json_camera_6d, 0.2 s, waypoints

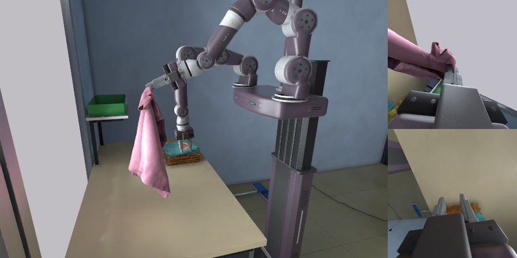R -42 115 1287, 9 94 33, -96 17 -22, 36. L -160 -156 867, -91 40 9, -41 -87 -29, 3. Base. Camera 639, 0 -95 -30
{"right": {"position": [-0.042, 0.115, 1.287], "rotation": [0.263, 0.292, -0.920, -0.960, 0.173, -0.220], "gripper": 0.036}, "left": {"position": [-0.160, -0.156, 0.867], "rotation": [0.039, 0.302, -0.952, -0.405, -0.866, -0.291], "gripper": 0.003}, "base": [0.000, 0.000, 0.000]}

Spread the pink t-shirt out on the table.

{"right": {"position": [-0.056, 0.117, 1.278], "rotation": [0.263, 0.292, -0.920, -0.965, 0.084, -0.249], "gripper": 0.036}, "left": {"position": [-0.160, -0.157, 0.867], "rotation": [0.039, 0.302, -0.952, -0.403, -0.867, -0.292], "gripper": 0.000}, "base": [0.000, 0.000, 0.000]}
